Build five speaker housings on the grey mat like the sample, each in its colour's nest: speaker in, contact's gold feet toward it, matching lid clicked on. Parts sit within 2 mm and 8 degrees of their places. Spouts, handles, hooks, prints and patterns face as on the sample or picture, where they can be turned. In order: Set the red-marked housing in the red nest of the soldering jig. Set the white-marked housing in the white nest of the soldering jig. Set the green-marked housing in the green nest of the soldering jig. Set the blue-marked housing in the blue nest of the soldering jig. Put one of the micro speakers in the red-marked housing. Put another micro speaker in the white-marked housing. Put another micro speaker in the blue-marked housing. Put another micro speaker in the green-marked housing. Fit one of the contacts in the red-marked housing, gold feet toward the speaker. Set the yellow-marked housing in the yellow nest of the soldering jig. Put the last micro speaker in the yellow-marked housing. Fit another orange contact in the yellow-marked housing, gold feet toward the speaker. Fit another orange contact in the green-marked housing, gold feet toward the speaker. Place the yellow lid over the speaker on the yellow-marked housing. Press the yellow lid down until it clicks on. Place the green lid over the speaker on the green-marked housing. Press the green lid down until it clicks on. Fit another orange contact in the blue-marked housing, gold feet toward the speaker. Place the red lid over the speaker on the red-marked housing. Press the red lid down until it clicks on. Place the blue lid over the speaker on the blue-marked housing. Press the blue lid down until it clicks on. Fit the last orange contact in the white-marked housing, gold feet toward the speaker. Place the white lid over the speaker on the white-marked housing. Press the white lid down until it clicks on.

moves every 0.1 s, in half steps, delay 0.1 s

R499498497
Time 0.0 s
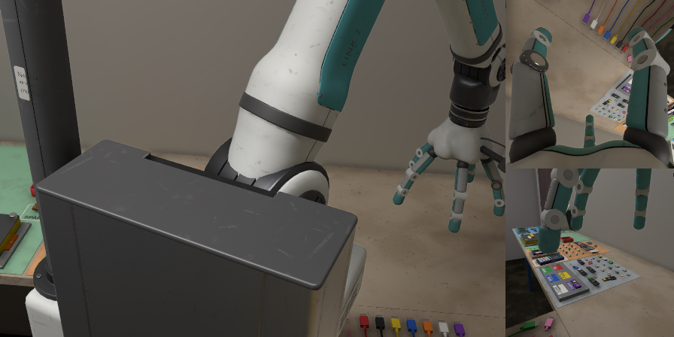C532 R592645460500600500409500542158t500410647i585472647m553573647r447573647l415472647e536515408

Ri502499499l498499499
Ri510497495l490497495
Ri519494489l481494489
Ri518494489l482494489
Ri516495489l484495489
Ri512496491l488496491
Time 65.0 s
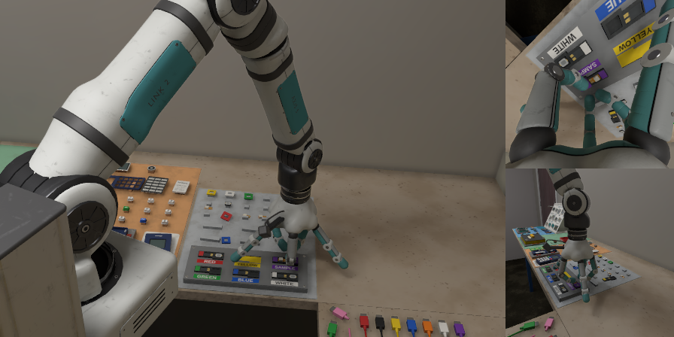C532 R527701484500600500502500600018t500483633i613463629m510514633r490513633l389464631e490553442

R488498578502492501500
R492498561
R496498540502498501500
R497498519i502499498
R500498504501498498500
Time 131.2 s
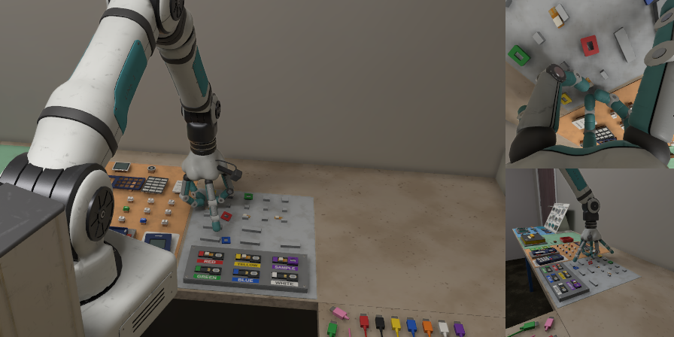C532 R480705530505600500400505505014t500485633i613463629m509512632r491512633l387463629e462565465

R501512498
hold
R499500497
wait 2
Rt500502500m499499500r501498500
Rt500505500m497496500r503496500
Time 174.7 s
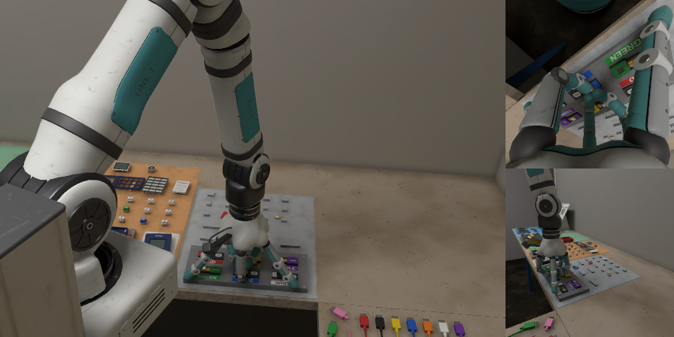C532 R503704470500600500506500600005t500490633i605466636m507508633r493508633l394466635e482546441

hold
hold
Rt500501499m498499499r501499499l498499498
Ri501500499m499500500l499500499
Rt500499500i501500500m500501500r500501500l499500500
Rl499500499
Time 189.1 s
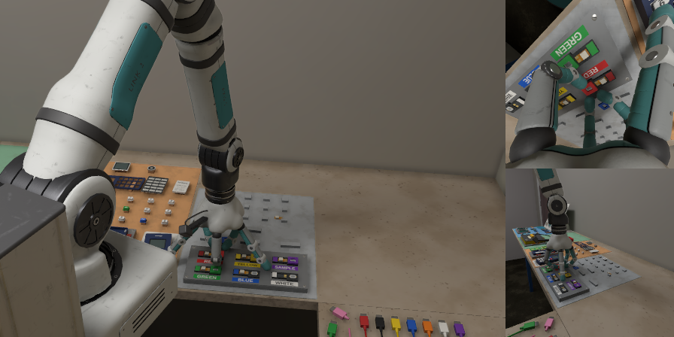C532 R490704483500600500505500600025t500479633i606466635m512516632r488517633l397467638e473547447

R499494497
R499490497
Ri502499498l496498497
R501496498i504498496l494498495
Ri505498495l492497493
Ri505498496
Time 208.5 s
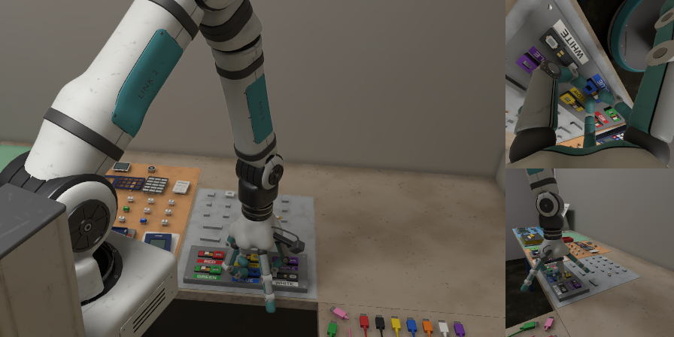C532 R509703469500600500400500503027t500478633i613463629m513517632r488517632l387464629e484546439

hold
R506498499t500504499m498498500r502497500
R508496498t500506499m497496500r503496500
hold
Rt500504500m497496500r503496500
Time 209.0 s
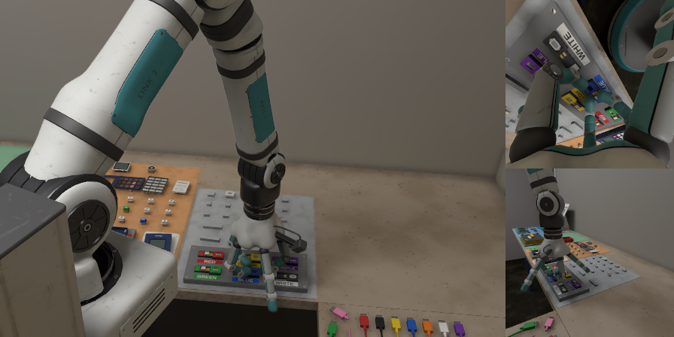C532 R510702469500600500400500503020t500483632i613463629m511515632r489515632l387464629e485546438

R501500498t500504500m497496500r503496500
R501502498m497496500
R501506498t500501499i499500501m499499499r501499499l501500501
R498508499t500501500i501500500m499499500r500499500l500500499
R498508499i500500501m499499500r500499500l501500500
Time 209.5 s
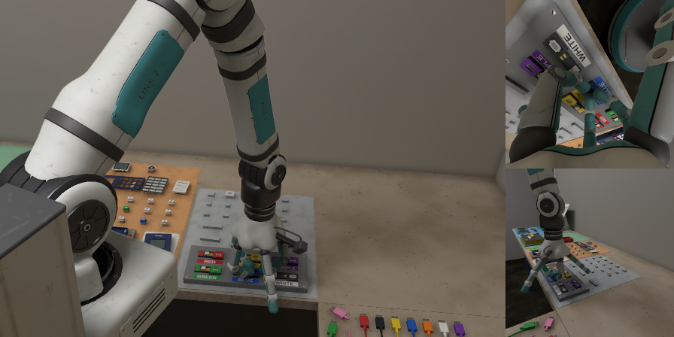C532 R510704469500600500400500503010t500487632i612463629m508511632r492511632l388463630e485547439

R499508497t500501500i497501503m499499500l502500501
R501512498i497501503l501500500
R501514498i497501503l499500499
Rr500501501
hold
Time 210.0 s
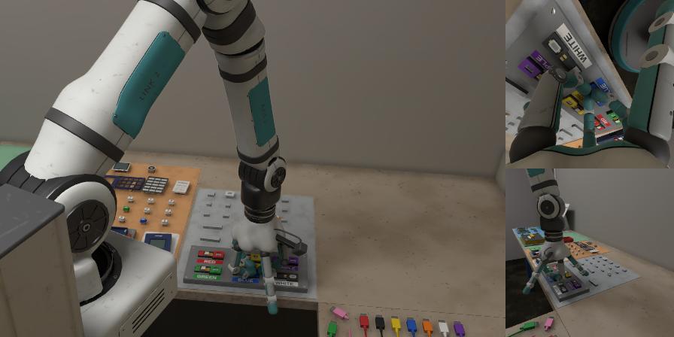C532 R510705469500600500400500503005t500489630i610464632m507507629r493508630l394465635e486548440

hold
hold
hold
hold
Rl498499498
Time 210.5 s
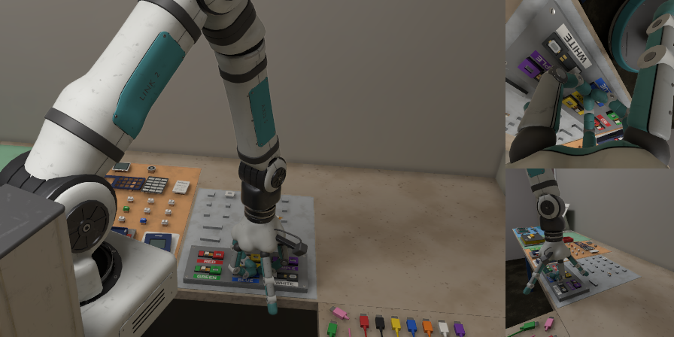C532 R510705469500600500400500503004t500490630i609465633m507507629r493508629l394466635e486548440

hold
hold
hold
hold
hold
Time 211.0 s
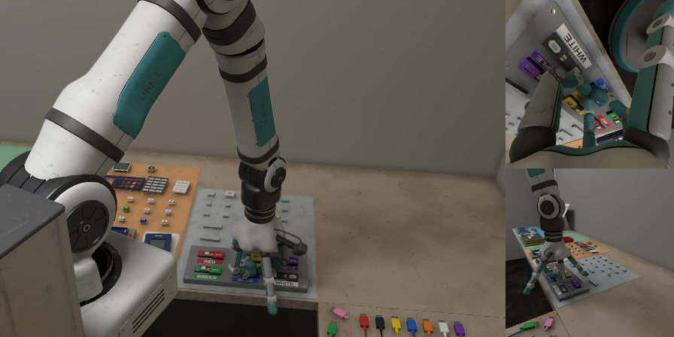C532 R510705469500600500400500503004t500490630i609465633m507507629r493508629l395466636e486548440

hold
R498496496l496499497
R498482499500502500500t500497503i501499498m501504503r500503503
R503478514500516500500t500497502i503499497r499503502
R510482533500534500500t500497501i504499496m501503501r499503501l496499496
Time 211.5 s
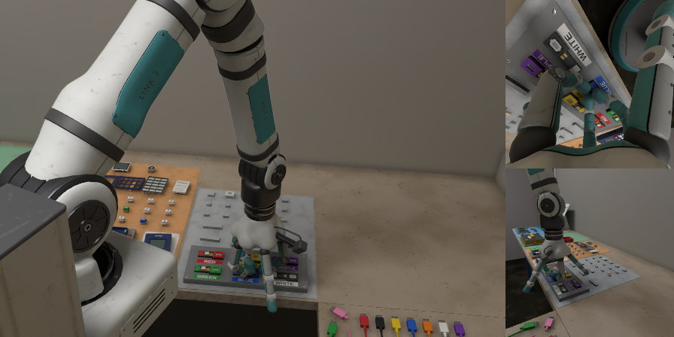C532 R510703470500600500400500505009t500488632i608465633m507510632r492510632l393465634e485547439

R519492560500560500500i506498494l496499496
R525496583500582500500i504499496
R528498594500590500500
R528498597500592500500i504499496
R529498595500594500500i504499496
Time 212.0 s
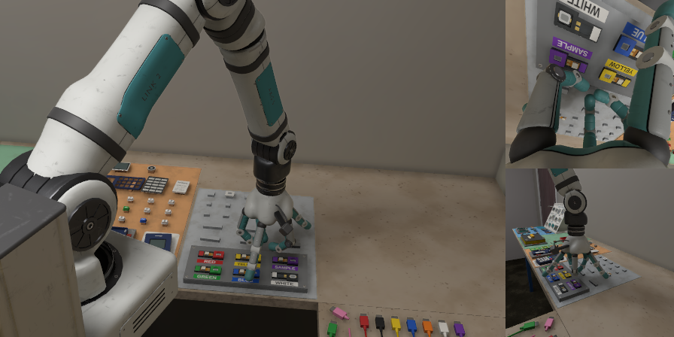C532 R516701490500600499424500566013t500485633i609465633m508512633r491512632l392465634e484551444

R528498594503594499500
R528498594503594499500
R528498589500590500500
R521500571500570500500
R513500546501546498500
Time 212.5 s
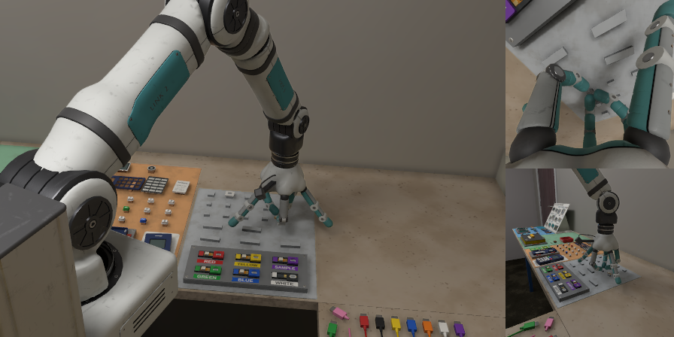C532 R524701515500600499499501600013t500485633i609465633m508512633r491512632l392465634e486564454

R506498520503524499500
R502496504
hold
hold
hold
hold
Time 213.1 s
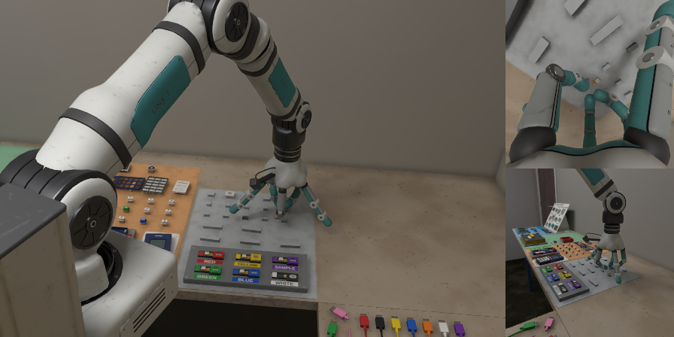C532 R525701520500600500515500599013t500485633i609465633m508512633r491512632l392465634e486568457

hold
R492510509500492500500
R484522518500486500500
R487526513
R495522504
R501516498
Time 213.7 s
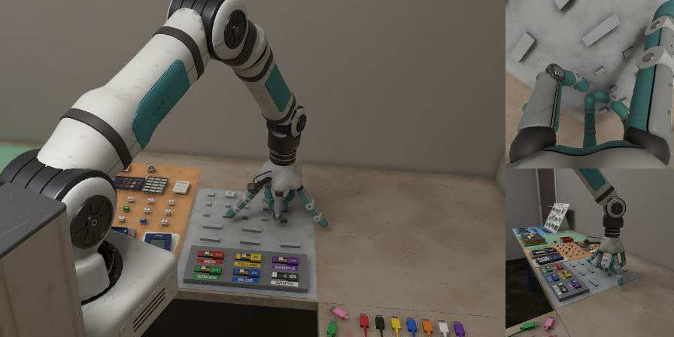C532 R523706522500600500509500600013t500485633i609465633m508512633r491512632l392465634e486571459

R501512498
hold
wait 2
Rt500502500m499498500r501499501l495498495
Rt500505500m497496500r502496501
Rr503496500
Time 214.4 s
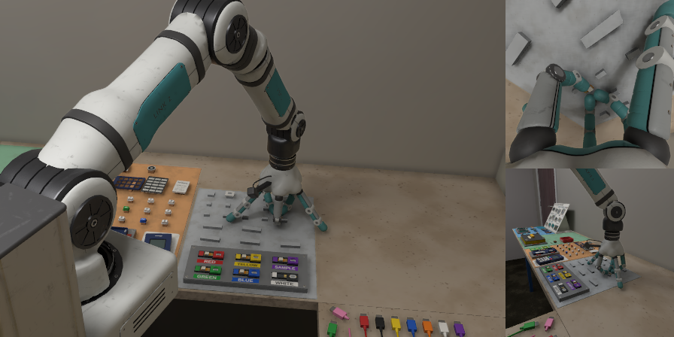C532 R523708523500600500509500600013t500485633i609465633m508512633r492512632l392465633e486574460

Rt500505500m497496500r503496500
Rt500505500m497495500r504496500
Rt500501500m499499500r504495500
Rt500502498m498498498r502499498l497499497
Ri502499498r502499497l498499498
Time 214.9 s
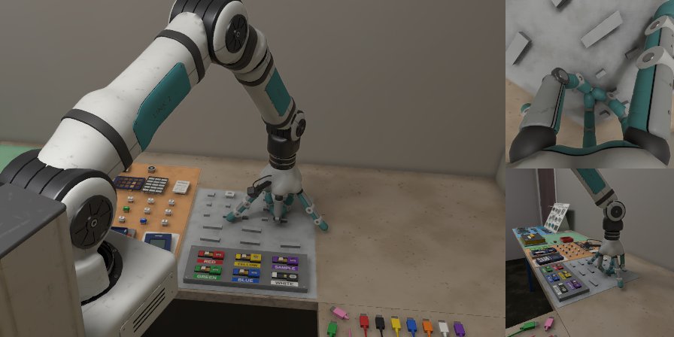C532 R523708523500600500509500600004t500490634i609465633m507508635r493508635l391464632e486573460

Ri501499499l499500499
Rl500500499
Ri501500499
hold
hold
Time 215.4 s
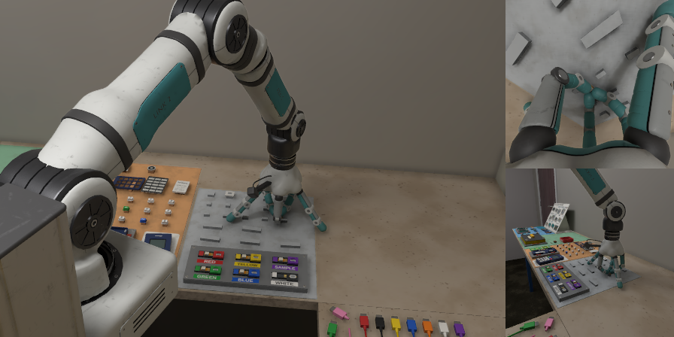C532 R523708523500600500509500600004t500490633i608465633m507508634r493508633l394466635e486573460

R501494498i501500499l497499497
R501488498
R501478498
R499472494
R500470481
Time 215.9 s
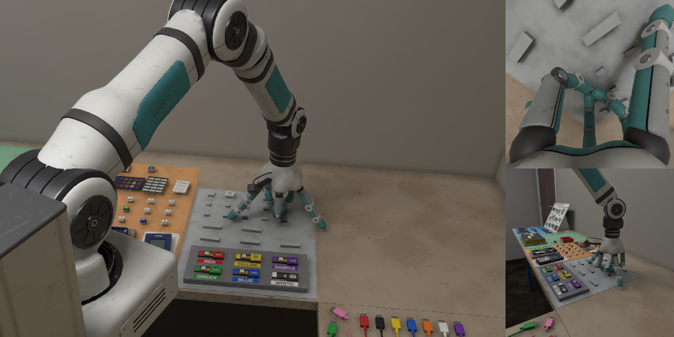C532 R523705522500600500509500600004t500490633i606466636m507508634r493508634l396466637e486572459

R502472461500498500500
R501482432
R500492407
R501498396
R501500396500498500500
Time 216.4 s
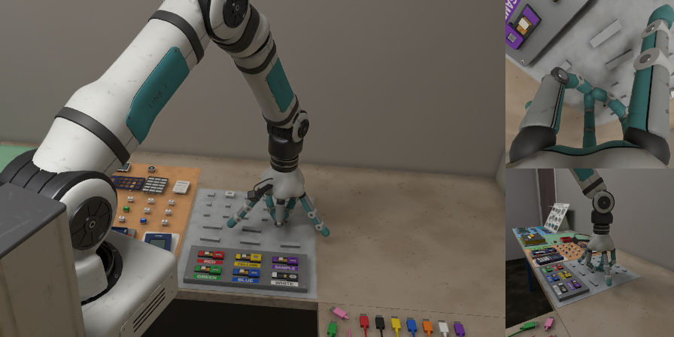C532 R523701506500600500508500600004t500490633i606466636m507508634r493508634l396466637e486561452

R501502396
R501502396
R501504396
R500504400
R500504422498498499500
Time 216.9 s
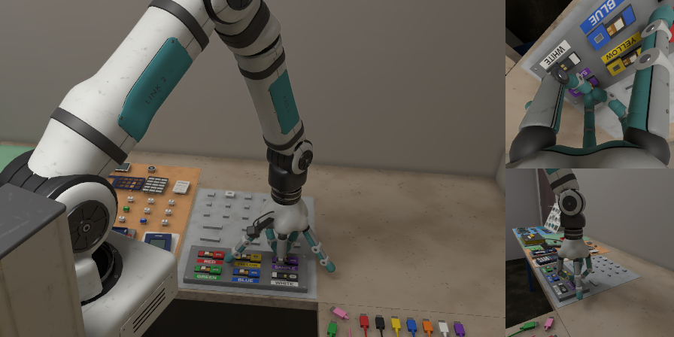C532 R523702478500600501507499600004t500490633i606466636m507508634r493508634l396466637e489551441

R500504448
R500502474
hold
hold
hold
